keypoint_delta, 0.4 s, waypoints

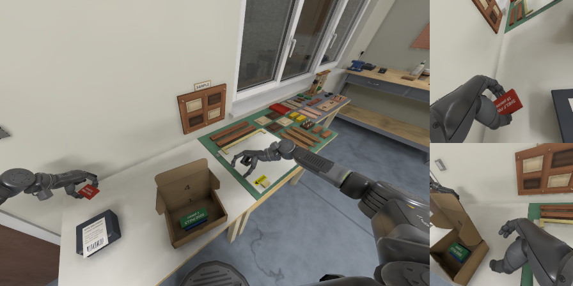R 114 536 408, -59 67 -46, -61 1 79, 61, tips 15 9 124, 24 85 125, 6 85 125, -10 40 66, -21 39 60. L -556 577 329, 0 100 0, -41 0 -91, 42, tips 15 -15 125, 24 -72 125, 7 -72 125, -10 -43 56, -22 -42 51. Base. Camera 708, 0 67 74, 100 0 0

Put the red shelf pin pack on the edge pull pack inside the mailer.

R499500501499500503504501495t500500500i500501500m500500500r500500500l500500500 L500500500506500514494500489t501486498i499509498m500507498r500500500l500500500 B474448618
